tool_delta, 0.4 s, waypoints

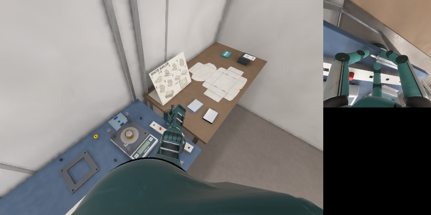R 72 854 454, 9 99 -8, 74 -12 -67, 28, tips 0 -31 152, 16 9 155, -15 9 154. Base. Camera 875, 0 81 59, 100 0 0

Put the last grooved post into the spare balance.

R494504471500500500485t500499500i496497499m505498498 B500500500
